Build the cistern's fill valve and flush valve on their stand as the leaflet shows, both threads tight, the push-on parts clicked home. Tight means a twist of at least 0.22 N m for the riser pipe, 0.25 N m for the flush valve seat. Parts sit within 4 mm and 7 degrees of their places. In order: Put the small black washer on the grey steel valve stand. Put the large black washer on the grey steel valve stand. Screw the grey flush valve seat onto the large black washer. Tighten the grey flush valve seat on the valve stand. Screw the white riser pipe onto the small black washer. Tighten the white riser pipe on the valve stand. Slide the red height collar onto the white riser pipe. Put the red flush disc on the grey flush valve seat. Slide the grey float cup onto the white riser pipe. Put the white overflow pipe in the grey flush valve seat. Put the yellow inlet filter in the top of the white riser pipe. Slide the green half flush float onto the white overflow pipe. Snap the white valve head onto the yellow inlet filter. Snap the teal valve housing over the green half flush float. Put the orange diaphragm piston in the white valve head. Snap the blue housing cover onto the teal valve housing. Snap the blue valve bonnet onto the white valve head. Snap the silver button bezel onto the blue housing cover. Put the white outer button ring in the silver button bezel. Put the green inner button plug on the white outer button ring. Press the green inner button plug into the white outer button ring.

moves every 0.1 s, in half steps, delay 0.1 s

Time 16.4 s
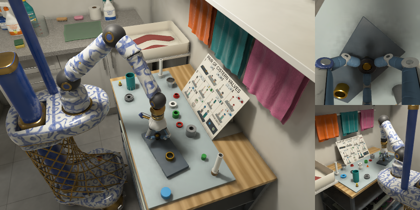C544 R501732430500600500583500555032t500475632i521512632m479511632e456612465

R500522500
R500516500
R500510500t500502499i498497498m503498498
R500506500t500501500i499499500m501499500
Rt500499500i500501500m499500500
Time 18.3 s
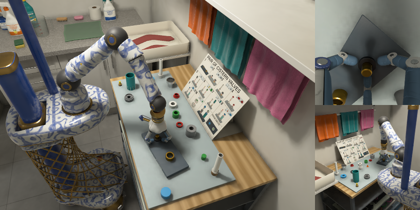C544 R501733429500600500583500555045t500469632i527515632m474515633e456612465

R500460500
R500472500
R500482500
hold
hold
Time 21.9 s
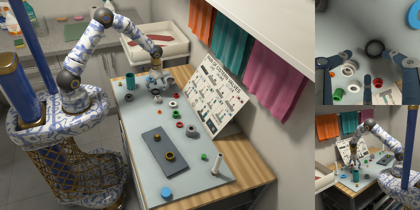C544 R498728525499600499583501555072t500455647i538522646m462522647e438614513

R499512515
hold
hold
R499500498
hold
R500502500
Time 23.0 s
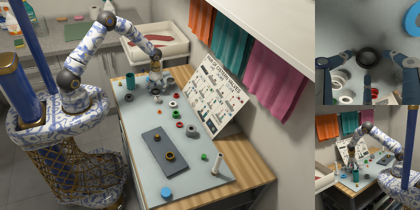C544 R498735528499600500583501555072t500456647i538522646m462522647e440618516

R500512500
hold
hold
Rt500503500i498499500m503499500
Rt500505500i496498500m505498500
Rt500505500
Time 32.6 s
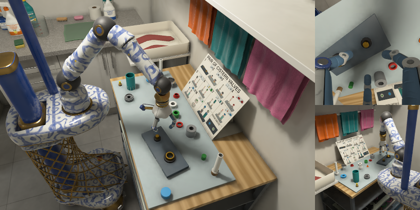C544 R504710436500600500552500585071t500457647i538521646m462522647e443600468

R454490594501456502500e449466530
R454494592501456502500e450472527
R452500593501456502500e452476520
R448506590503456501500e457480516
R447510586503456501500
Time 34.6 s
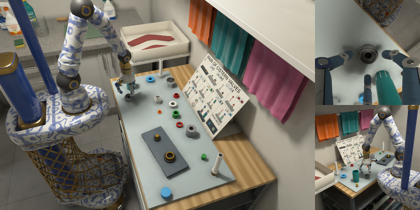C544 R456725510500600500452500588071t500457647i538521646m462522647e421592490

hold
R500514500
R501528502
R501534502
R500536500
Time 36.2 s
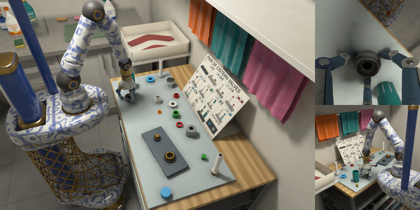C544 R456737511500600500452500588064t500461647i535520646m465520647e431599496

Rt500505500i496498500m505497500
Rt500506500i496498500m505497500
Rt500506500i496498500m505497500
Rt500501500i496498500m501500500
Rt500503499i497498499m504498499
Rt500506498i493496498m508495497
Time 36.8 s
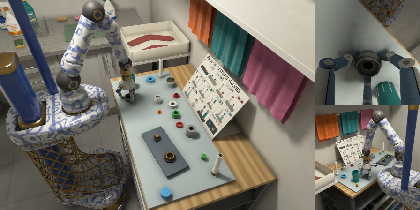C544 R456737511500600500452500588054t500466647i531518647m469518647e431599496

Rt500509497i490494497m512493496
Rm511493496
hold
Rm510493497
hold
R502496499
R504486499
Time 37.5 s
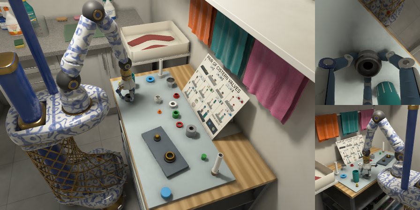C544 R456737511500600500452500588052t500467646i530517646m471517646e431599496

R507476495
R522468479
R542464458500498500500e491484469
R559460441e498486462
R568460431500498500500
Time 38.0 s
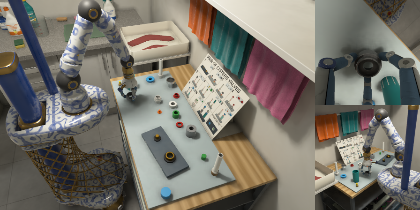C544 R463729504500600500451499587052t500467646i530517646m471517646e428594488

R570462424
R566466420497498499500
R565470418497496499500
R564472416
R563476412500498500500
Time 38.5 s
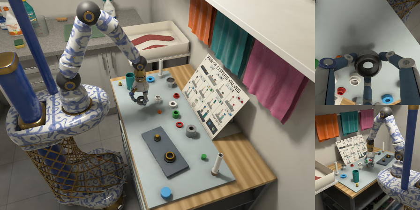C544 R482719483500600500449500586052t500467646i530517646m471517646e432594476

R560480411500496500500
R557486408
R555490407497498499500e530518472
R551494404497498499500i490495497m509492497e534522470
R549498404499496498500e536524465
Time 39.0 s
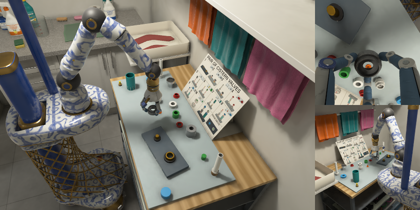C544 R498715457500600500447500585052t500467646i530517646m471517646e440598466

R548502401
R545506399499498498500
R542512401
R540516402497498499500
R539518404
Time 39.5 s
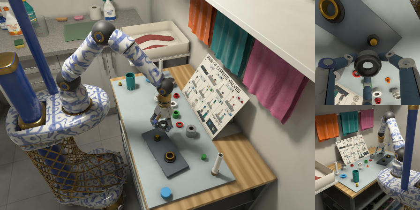C544 R510717430500600500445500584052t500467646i530518646m470517646e451608453

R538520409500498500500
R531518429
R523514453
R517506472
R511504483
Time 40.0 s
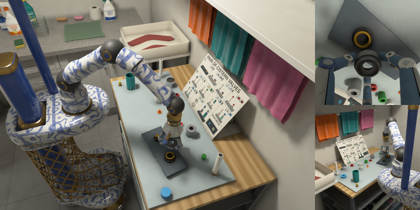C544 R519721410499600501444499583052t500467646i530518646m470516646e458618443

R503502492
hold
R500498500499500498500
hold
hold
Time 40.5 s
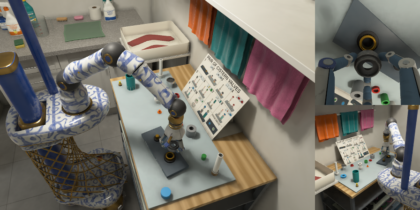C544 R520722408500600500444500583052t500467646i530518646m470516646e458619442

R493502488m510494497
R486504475
R484506468
R484508470e501506491
R489510476e502506495
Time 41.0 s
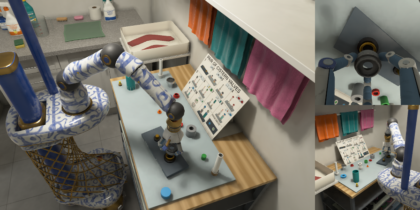C544 R517723403500600500444500583052t500467646i530518646m470517646e457620439

R493510488
R498512494
R499514498
R500514500
R498512501
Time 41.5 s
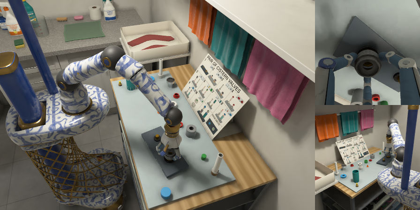C544 R516726400500600500444500583052t500467646i530518646m470517646e458621438

R500508500
R501502502
hold
hold
R500502500500530500500
R500502500500562500500
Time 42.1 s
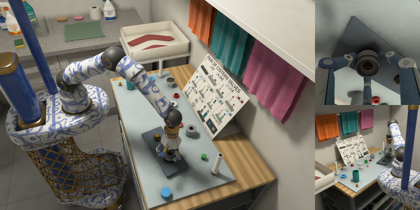C544 R516727400500600500447500585052t500467646i530517646m471517646e459622439

R500502500500588500500
R500502500500606500500
R500502500498616501500
R500500500498618501500e519512533
R500500500499616498500
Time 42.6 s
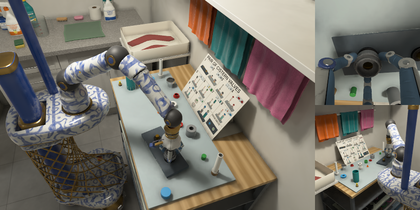C544 R516728400500600500535500594052t500467646i530517646m471517646e463624445

R500502500499616498500
R500500500500616500500
R500500500498616501500e516518530
R500500500497616499500
R500500500499616498500
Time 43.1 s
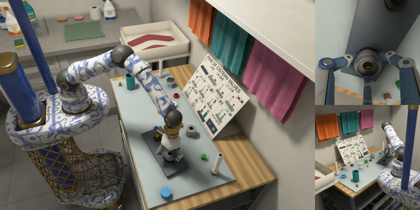C544 R516728400499600500600501510052t500467646i530517646m471517646e466628453

R500500500499616498500
R500500500498614501500m508493497e514520527
R500500500498614501500
R500500500499616498500
R500500500499616498500e511522524
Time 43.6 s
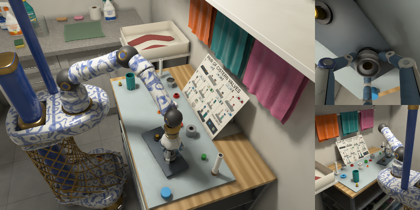C544 R516728401500600500554501416052t500467646i530517646m470516646e470632458

R500500500497614499500
R500500500497616499500
R500500500499616498500
R500500500499616498500e510524520
R500498500498614501500
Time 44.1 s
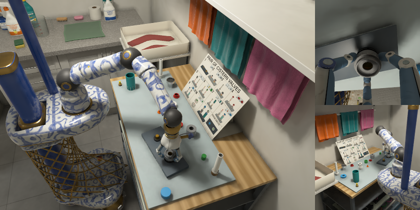C544 R516728401500600500449501414052t500467646i530517646m470516646e472639464

R500498500498610501500
R500500500499600498500
R500498500499582498500
R500498500500562500500
R500498500500534500500e504512505
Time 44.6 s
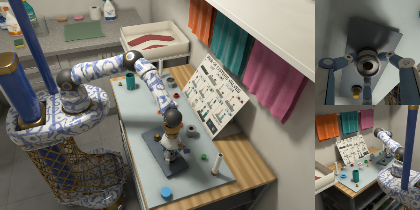C544 R516728401500600500401500488052t500467646i530517646m470517646e474642466

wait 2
Rt500506499i493496498m507495498
Rt500502499i498499499m502498499
Rt500499500i501500500m499500500
Rt500499500i501501500m499501500
Rt500498500i501501500m499501500
Rt500498500i502501500m498501500
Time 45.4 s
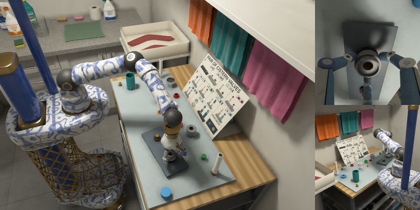C544 R516728401500600500400500498057t500464647i532519646m468518647e474643467

Rt500495500i504502500m496502500
hold
Ri502501500
Rm499501500
R498500501500496500500t500497500i502501500m498502500
R498500501500472500500
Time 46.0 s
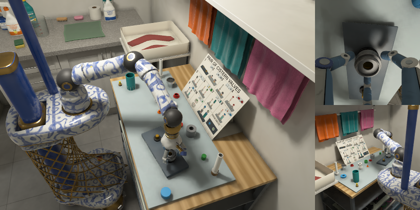C544 R516728401500600500400500497065t500460647i535520646m465520647e474643467

R500500500500442500500
R500500500501416502500
R500500500501396502500e494484489
R499500498500388500500
R498500501500386500500
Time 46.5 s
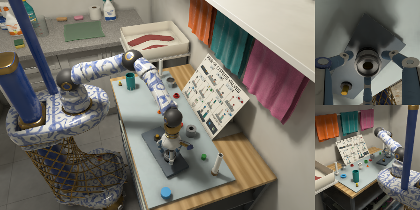C544 R516728401500600500427500432069t500458647i537521646m464521647e473639464

R499498498501386502500e492480484
R499498498501388502500
R500500500503388501500
R500500500501386502500e492484484
R500498500501386502500
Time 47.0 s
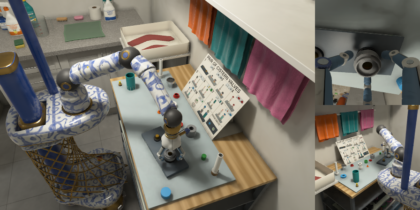C544 R516728400500600500526500403069t500457647i537521646m464521647e470633459

R500498500503388501500
R500498500502388499500e488482481
R500500500500386500500
R501500502501386502500
R499498498501388502500
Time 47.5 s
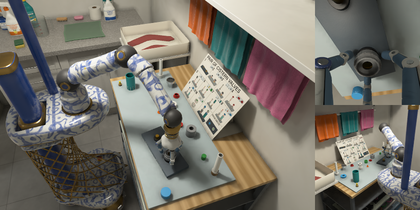C544 R516728401500600500598500478069t500457647i537521646m463521647e467628453

R499498498501388502500
R500500500500388500500e488486479
R501500502502388499500
R499500503501386502500
R500498500501386502500
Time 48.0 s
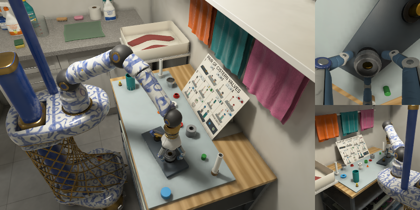C544 R516728400500600500566500576069t500457647i537521646m463521647e463624446

R500500500501388502500e489492476
R499500498500388500500
R500500500502390499500
R500498500503406501500
R500500500500428500500t500503500i498499500m502498500
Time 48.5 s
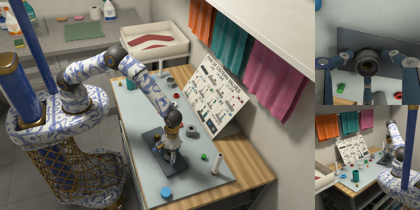C544 R516728400500600500466500594069t500457647i537521646m463521647e459622439

R501500502500460500500t500505500i496498500m504497500
R498498501500488500500t500505500
Rt500505500i496498500m504498500
R500500500t500505500i496498500m504498500
Rt500505500i496498500m504498500
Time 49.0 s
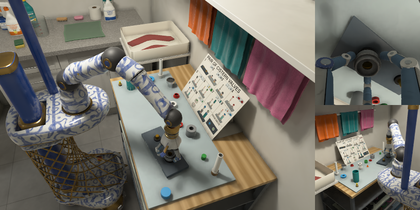C544 R516728400500600500444500583058t500464647i532519646m468518647e458622438

Rt500500499i496498500m504498500
Rt500501500i500499500m501499500
Rt500505499i496497499m505497499
Rt500509498i492495497m509495497
R500500500500504500500t500509498i490495497m510494497
R500500500500528500500e508502514
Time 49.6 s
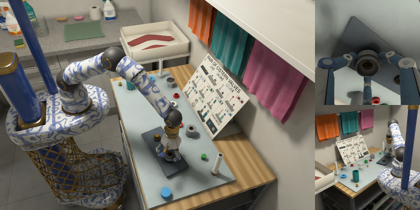C544 R516728400500600500445500584053t500466646i530517646m470517646e458622438

R500500500500558500500
R500500500500588500500
R498500501500606500500
R498500501498614501500
R500500500498616501500
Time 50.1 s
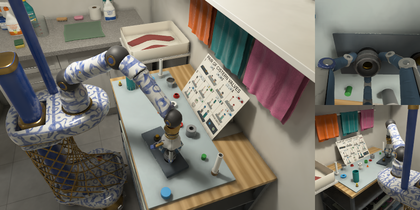C544 R516728400500600500525500597052t500466647i530517646m470517647e462623444

R500500500499616498500e516514530
R500500500499616498500
R500500500500616500500
R500500500500614500500
R500500500497614499500
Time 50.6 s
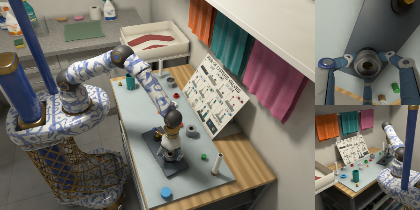C544 R516728400500600501598500521052t500466647i530517646m471518647e466627451

R500500500497616499500e515518529
R500500500499616498500
R500500500500616500500m508493497
R500500500500616500500
R500500500497616499500e514520525
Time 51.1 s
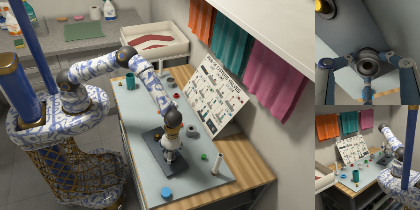C544 R516728400500600501562501422052t500466647i530517646m470517647e469632457

R500500500497614499500
R499498498499614498500
R499498498499616498500e510522520
R500500500498616501500
R500500500498616501500
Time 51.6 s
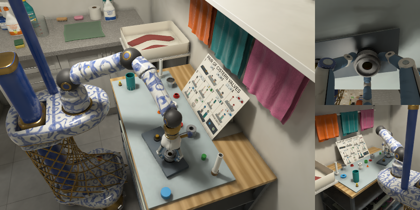C544 R516729400500600500458500409052t500466647i530517646m470517647e472638463

R500500500499614498500
R500498500499610498500e508522516
R500498500498602501500
R500500500498582501500
R498500501499560498500
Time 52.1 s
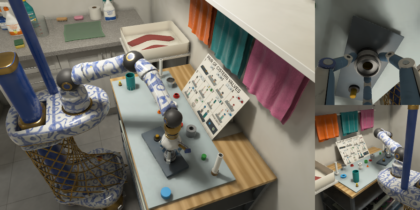C544 R516729400500600500401500483052t500466647i529517646m470517647e474643466

R498498501500534500500
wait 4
Rt500504499i495498499m504496499
Rt500499500i500499500m501500500
Ri501500500m499501500
Rt500499500i501501500m499501500
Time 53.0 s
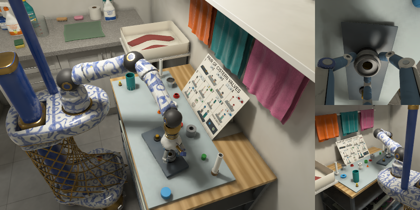C544 R516729401500600500400500498056t500464647i531518646m469518647e474643466

Rt500498500i502501500m498501500
Rt500497500i502502500m497501500
Rt500495500i503502500m496502500
Rt500497500m497502500
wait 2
R500500500500484500500t500498500i502502500m498501500
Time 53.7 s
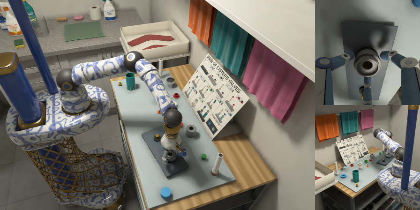C544 R516729401500600500400500498064t500460647i534520646m465520647e474643467

R500500500500456500500
R499500498500428500500i502501500e498492494
R499500498500404500500
R500500500501392502500
R501500502501388502500
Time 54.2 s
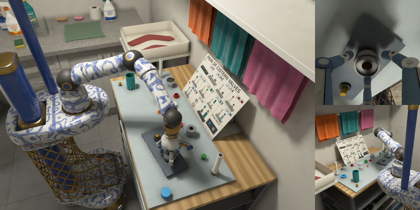C544 R516729400500600500427500432068t500458647i536521646m464521647e473640464

R500500500501388502500e493482488
R500498500503386501500
R500500500503386501500
R500498500502388499500e490482485
R500498500500388500500
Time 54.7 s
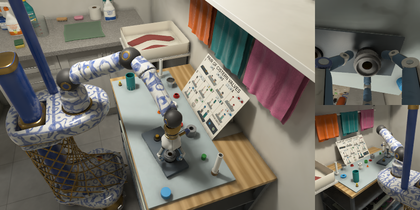C544 R516729400500600500526500403068t500458647i536521646m463521647e471634460

R500500500501386502500
R500500500501386502500
R500498500501386502500e490482480
R500498500501386502500
R500500500503388501500
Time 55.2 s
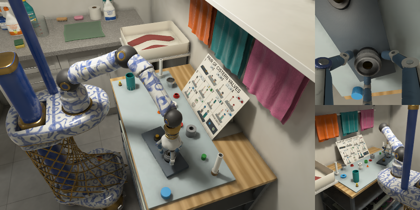C544 R516728400499600500598501478068t500458647i536521646m463521647e467629454

R500500500502388499500e488486479
R500500500500388500500
R501500502501388502500
R500498500501386502500
R500500500500386500500
